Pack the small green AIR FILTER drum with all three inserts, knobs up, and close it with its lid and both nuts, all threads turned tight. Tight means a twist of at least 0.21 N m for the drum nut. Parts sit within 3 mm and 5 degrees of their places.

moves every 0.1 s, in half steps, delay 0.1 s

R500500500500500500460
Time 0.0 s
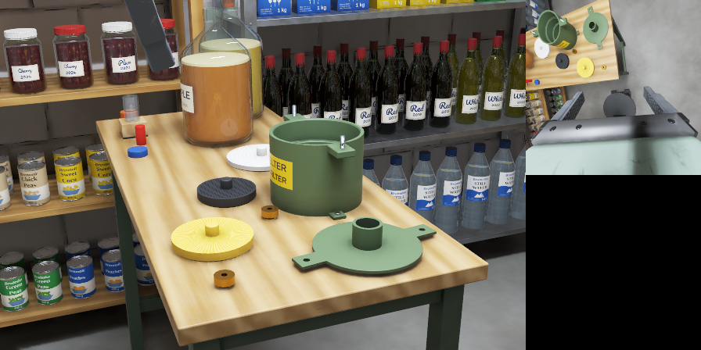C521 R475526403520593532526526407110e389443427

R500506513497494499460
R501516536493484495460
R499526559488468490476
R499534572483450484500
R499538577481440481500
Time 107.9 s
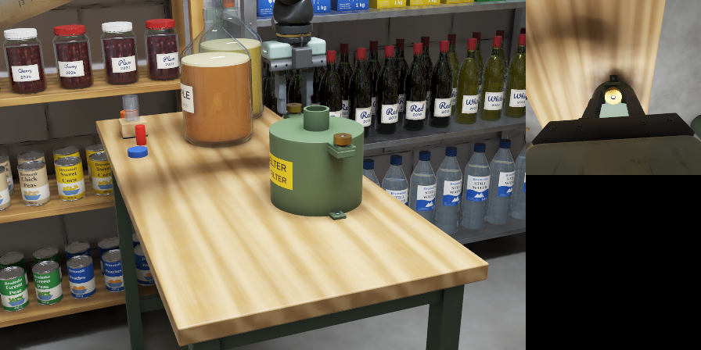C521 R514584549500600500582500557040e448509490

R500500500500386500500
R500498500500388500500
R500500500500388500500
R500502500500386500500
R500500500500386500500
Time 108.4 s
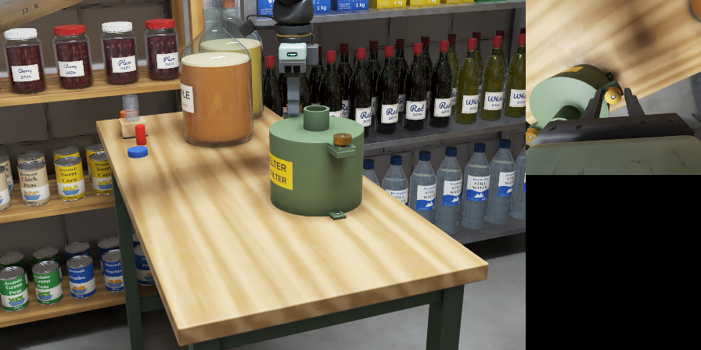C521 R515584549500600500487500599040e451509487

R500500500500388500500
R500500500500388500500
R500500500500386500500
R500500500500388500500
R500500500500388500500
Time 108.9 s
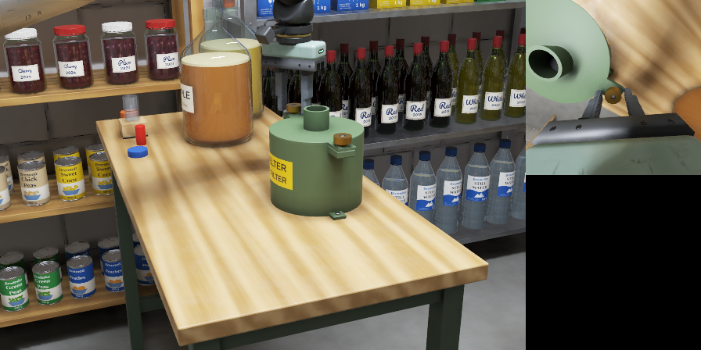C521 R515584549500600500410500545040e452510485

R500500500500386500500
R500500500499386498500
R500500500499388498500e510508488
R500500500500388500500
R502502499500388500500
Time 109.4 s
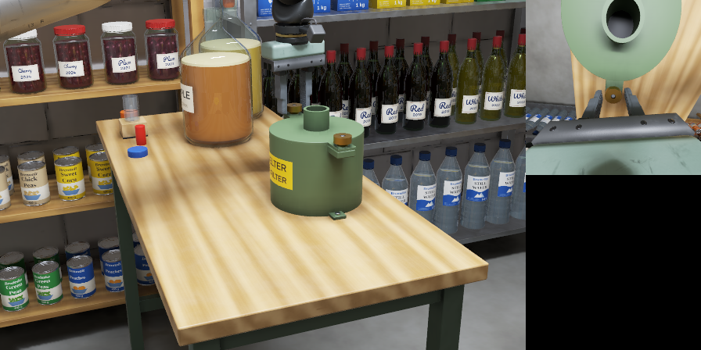C521 R515584549500600500426500433040e455513482

R500500500500386500500
R498500501500394500500
R500500500500436500500
R500500500500478500500
hold
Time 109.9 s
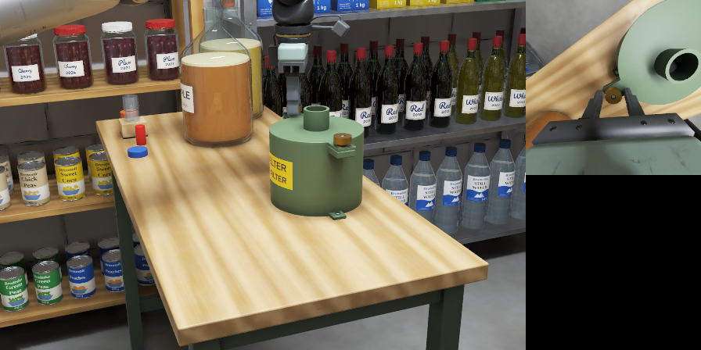C521 R515584549500600500489500401040e456514481

hold
R500500500500502500478
hold
R500500500500500500500
hold
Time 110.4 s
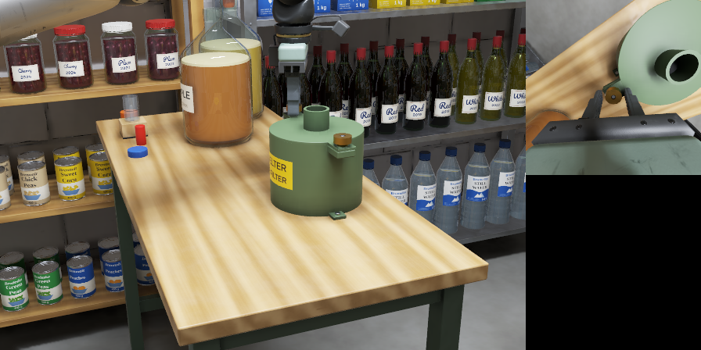C521 R515584549500600500489500401035e456514481

hold
hold
R500500500500508500500
R500500500500548500500
R500500500500590500500
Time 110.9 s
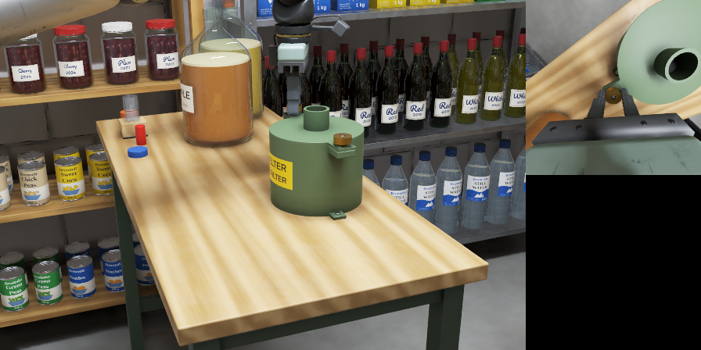C521 R515584549500600500473500404028e455513481

R500500500500608500500
R500500500500610500500
R500500500500610500500
R500500500500612500500
R500500500500612500500
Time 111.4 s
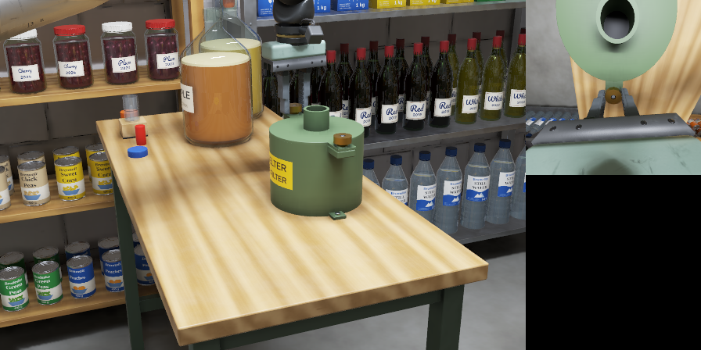C521 R515584549500600500403500476028e453512484

R500500500500612500500e497496504
R500500500500610500500
R500500500500610500500
R500500500500612500500
R500500500500612500500
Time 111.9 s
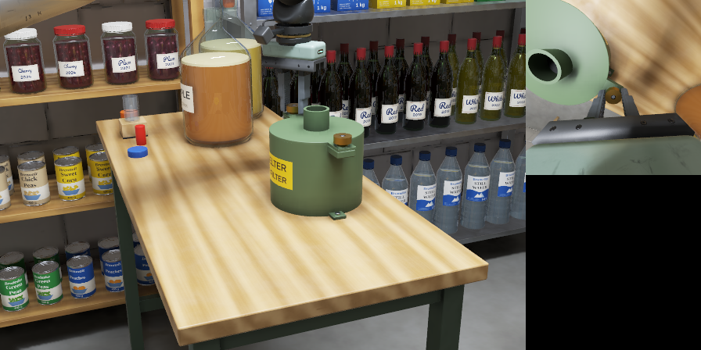C521 R515584549500600500425500566028e452510485

R500500500500612500500
R500500500500612500500
R500500500500612500500
R500500500500612500500
R500500500500610500500
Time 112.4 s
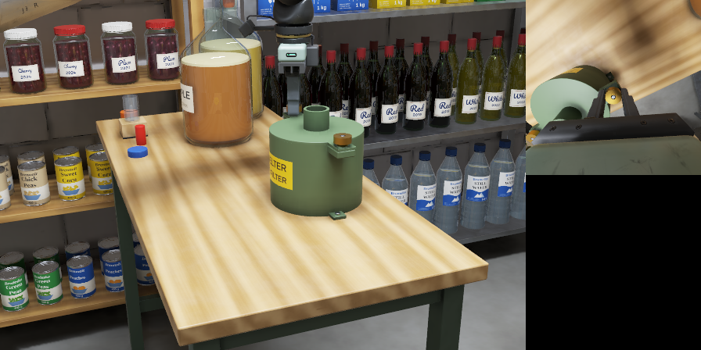C521 R515584549500600500523500597028e450509488

R500500500500608500500e498500505
R500500500500598500500
R500500500500586500500
R500500500500570500500
R500500500500556500500
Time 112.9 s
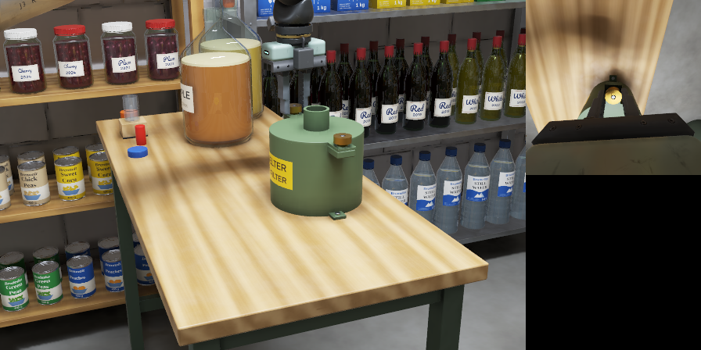C521 R515584549500600500594500535028e448509490

R500500500500550500500
R500500500500548500500
R500500500500546500500
R500500500500546500500
R500500500500546500500
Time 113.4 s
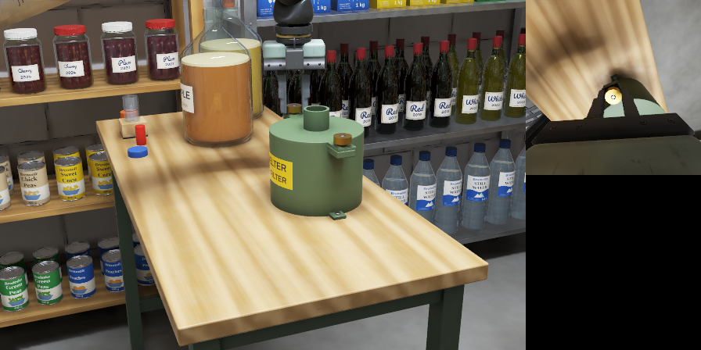C521 R515584549500600500600500495028e447508491

R500500500500544500500
R500500500500528500500
R500500500
hold
R500500500500502500500
hold
R500500500500502500523
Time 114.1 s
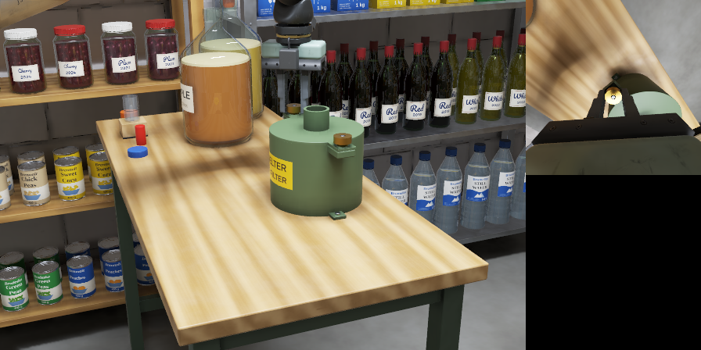C521 R515584549500600500596500471029e446508492

hold
hold
hold
R500496500500498500500
R497476499503488496500
R495452496506476490500
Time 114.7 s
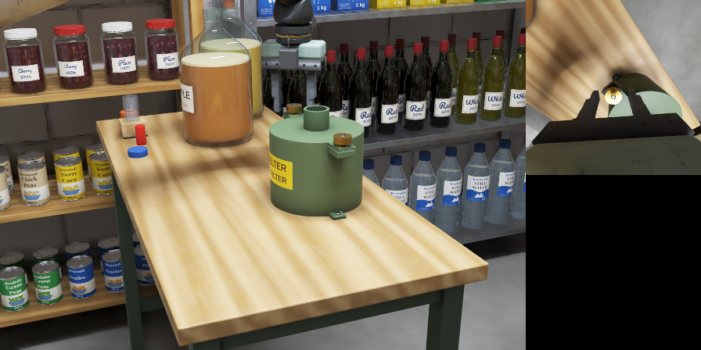C521 R515584549500600500596500471052e446508492

R487440489510456481500
R477442482511438474500
R469446475510430468500e454380434
R463454472508428464500e453392427
R458460468503428462500e448406430
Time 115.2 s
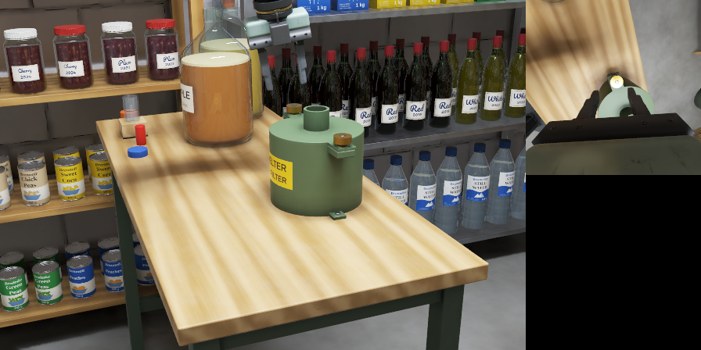C521 R509568544520597516595477522052e435475476

R456462467499432460500e445420434
R456468467498442461500
R458472468496452466500
R466478475495466478500
R476484481496482488500
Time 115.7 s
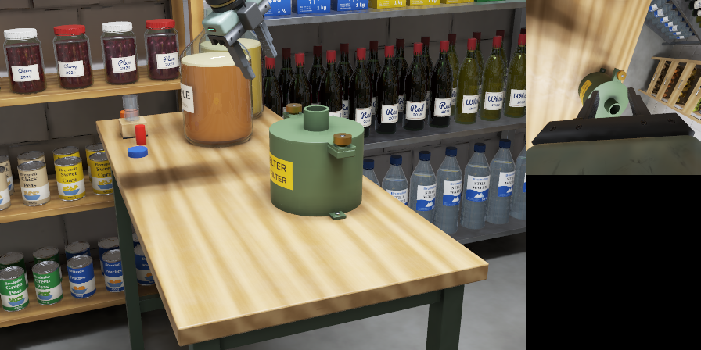C521 R499559536538587532558451564052e423459463

R486492490499492494500
hold
hold
hold
hold
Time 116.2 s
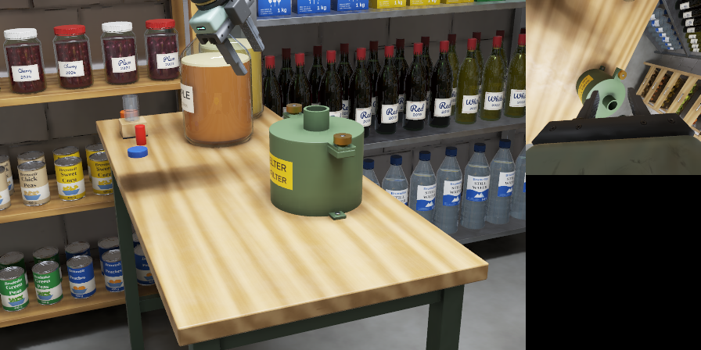C521 R495557533541585534549448570052e419456459

hold
hold
hold
hold
hold
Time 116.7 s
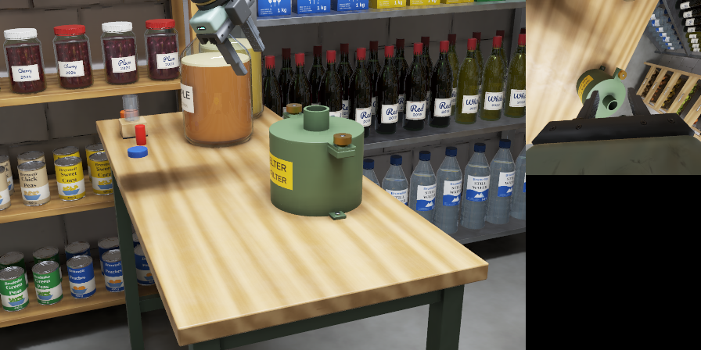C521 R495557533541585534549448570052e419456459

hold
hold
hold
hold
hold
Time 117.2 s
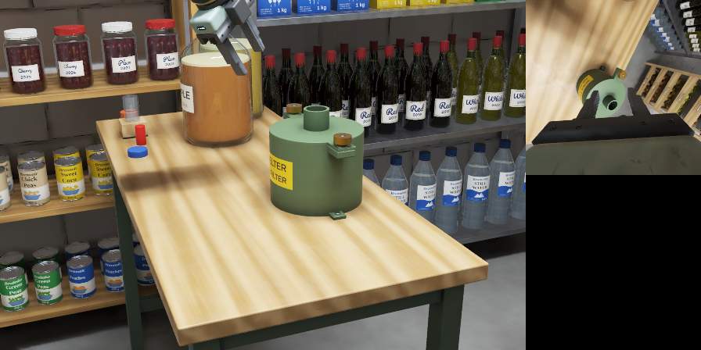C521 R495557533541585534549448570052e419456459

done
